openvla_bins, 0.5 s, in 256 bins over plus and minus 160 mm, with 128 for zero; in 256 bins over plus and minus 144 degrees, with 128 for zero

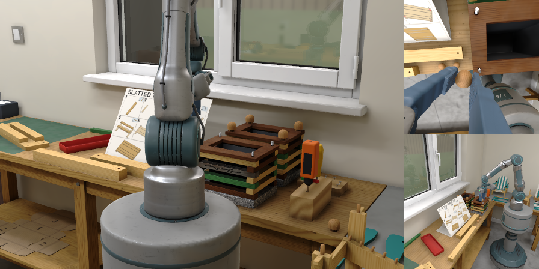R -30 -24 1672, 1 97 26, 59 20 -78, 29. Base. Camera 647, 0 -96 -27

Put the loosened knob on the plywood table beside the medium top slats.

77 148 162 128 169 139 52 128 128 128
